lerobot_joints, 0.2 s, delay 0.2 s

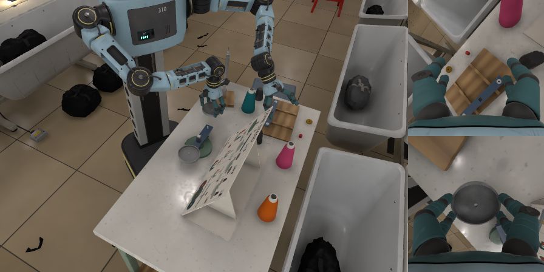R joints 54 -13 -86 74 53 -92 78, 331 158 66, 0 0 -100, 99 13 0, 75, tips 19 -46 131, 19 46 131, -19 46 131, -19 -46 131. L joints 84 73 -110 111 35 -51 136, 542 379 130, 62 19 -76, -17 -92 -36, 106, tips 19 61 131, 19 -61 131, -19 -61 131, -19 61 131. Torso joints 676. Base. Camera 1119 -397 942, -56 37 -74, 52 85 3
{"right_j1.pos": 54.2, "right_j2.pos": -13.2, "right_j3.pos": -85.7, "right_j4.pos": 74.4, "right_j5.pos": 52.9, "right_j6.pos": -91.7, "right_j7.pos": 78.4, "right_grip.pos": 67, "right_thumb_x.pos": 19.3, "right_thumb_y.pos": -46.0, "right_thumb_z.pos": 130.9, "right_index_x.pos": 18.6, "right_index_y.pos": 45.5, "right_index_z.pos": 131.1, "right_middle_x.pos": -18.6, "right_middle_y.pos": 45.7, "right_middle_z.pos": 131.1, "right_ring_x.pos": -18.6, "right_ring_y.pos": -46.3, "right_ring_z.pos": 131.5, "left_j1.pos": 83.9, "left_j2.pos": 73.5, "left_j3.pos": -109.6, "left_j4.pos": 110.7, "left_j5.pos": 34.5, "left_j6.pos": -51.3, "left_j7.pos": 136.2, "left_grip.pos": 95, "left_thumb_x.pos": 18.8, "left_thumb_y.pos": 61.1, "left_thumb_z.pos": 130.9, "left_index_x.pos": 18.6, "left_index_y.pos": -60.9, "left_index_z.pos": 131.2, "left_middle_x.pos": -18.6, "left_middle_y.pos": -61.4, "left_middle_z.pos": 131.2, "left_ring_x.pos": -18.6, "left_ring_y.pos": 61.2, "left_ring_z.pos": 131.2, "t1.pos": 675.8, "forward.pos": 0.0, "left.pos": 0.0, "turn_left.pos": 0.0}

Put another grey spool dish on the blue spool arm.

{"right_j1.pos": 59.3, "right_j2.pos": -4.2, "right_j3.pos": -77.9, "right_j4.pos": 79.2, "right_j5.pos": 56.9, "right_j6.pos": -96.9, "right_j7.pos": 74.7, "right_grip.pos": 54, "right_thumb_x.pos": 18.7, "right_thumb_y.pos": -23.3, "right_thumb_z.pos": 129.0, "right_index_x.pos": 18.6, "right_index_y.pos": 9.5, "right_index_z.pos": 124.9, "right_middle_x.pos": -18.6, "right_middle_y.pos": 9.8, "right_middle_z.pos": 124.9, "right_ring_x.pos": -18.6, "right_ring_y.pos": -10.9, "right_ring_z.pos": 126.3, "left_j1.pos": 83.9, "left_j2.pos": 73.5, "left_j3.pos": -109.6, "left_j4.pos": 110.7, "left_j5.pos": 34.5, "left_j6.pos": -51.3, "left_j7.pos": 136.2, "left_grip.pos": 95, "left_thumb_x.pos": 18.6, "left_thumb_y.pos": 61.5, "left_thumb_z.pos": 130.9, "left_index_x.pos": 18.6, "left_index_y.pos": -61.7, "left_index_z.pos": 131.3, "left_middle_x.pos": -18.6, "left_middle_y.pos": -61.3, "left_middle_z.pos": 131.2, "left_ring_x.pos": -18.6, "left_ring_y.pos": 61.2, "left_ring_z.pos": 131.3, "t1.pos": 675.8, "forward.pos": 0.1, "left.pos": 0.2, "turn_left.pos": 0.0}
